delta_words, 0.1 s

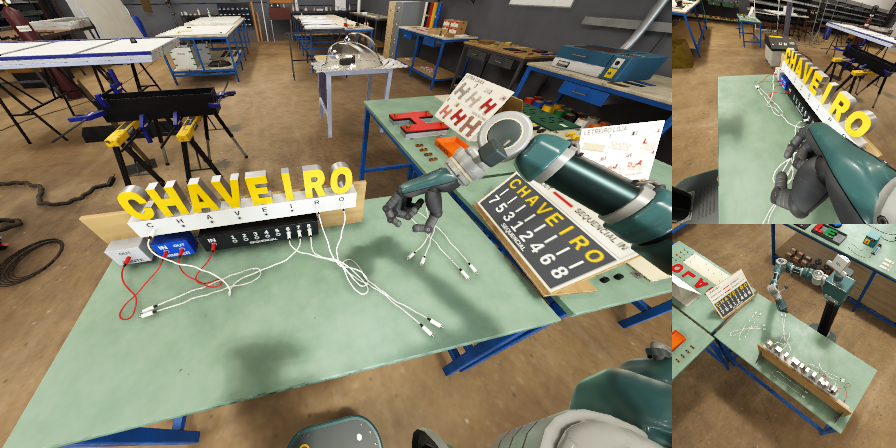R 144 343 313, -16 90 -41, -88 6 47, 11, tips 17 29 107, 17 66 108, 7 44 74, -10 40 66, -22 39 60. Base. Head -11 46. Camera 669, 0 72 70, 100 0 0

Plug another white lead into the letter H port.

R right 7 down 33 near 7 tipnear 2 ccw 9t500500500i500500500m500500500r500500499l500500500 B500500500 E500500
